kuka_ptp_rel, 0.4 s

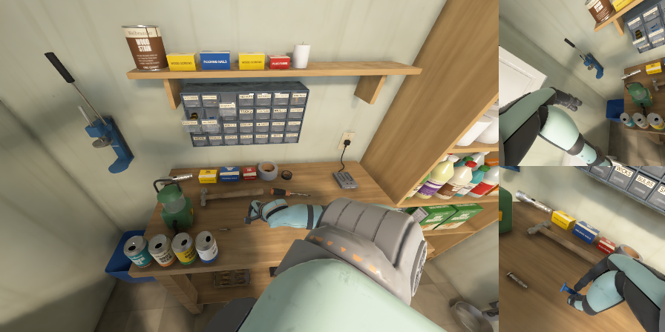R joints -25 54 -12 131 24 -72 111, 299 -361 75, 24 24 -94, 73 -68 2, 3, tips 13 27 104, 13 48 105, 5 37 58. L joints 144 47 -73 100 -110 121 -135, 279 -10 626, 0 0 -100, -100 0 0, 81, tips 13 10 103, 18 -89 104, 3 -89 105. Torso joints 428. Camera 47 -66 671, 50 -58 -65, -76 -65 0

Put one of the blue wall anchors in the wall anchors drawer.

R: PTP_REL {A1 12.68, A2 9.22, A3 3.77, A4 6.11, A5 20.24, A6 -17.77, A7 -2.12}
R: GRIP(0.0)
R: SET_middle({middle_x 0.1, middle_y 0.2, middle_z -3.0})
L: PTP_REL {A1 -0.14, A2 0.14, A3 0.10, A4 0.35, A5 0.00, A6 -0.07, A7 0.24}
SET_torso({t1 1.2})
